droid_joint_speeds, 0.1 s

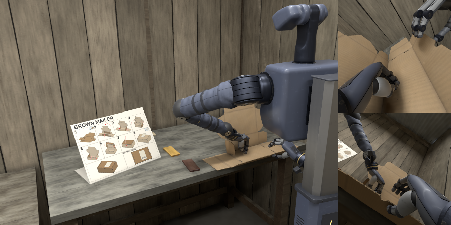R joints -38 14 -20 104 2 38 -4, 331 -87 866, 85 34 -41, 38 16 91, 38, tips 14 17 125, 21 69 125, 4 69 125, -13 70 122, -27 72 109. L joints 65 34 -111 97 35 -13 32, 457 6 816, 8 -20 -98, -40 89 -21, 0, tips 13 -47 122, 20 -51 125, 4 -50 124, -12 -51 122, -27 -53 110. Torso joints 768. Base. Camera -893 744 1522, 93 -22 -30, -24 -97 -4

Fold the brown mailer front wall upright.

[0.25, -0.05, -0.02, 0.14, 0.04, -0.47, 0.07, 0.80, 0.010, 0.022, -0.010, 0.000, 0.000, 0.000, 0.000, 0.000, 0.000, 0.000, 0.000, 0.000, 0.000, 0.000, 0.000, 0.01, -0.01, -0.01, -0.01, 0.01, 0.01, 0.00, 1.00, 0.000, 0.000, 0.000, 0.000, 0.000, 0.000, 0.000, 0.000, 0.000, 0.000, 0.000, 0.000, 0.000, 0.000, 0.000, 0.000, 0.000, 0.000, 0.00]
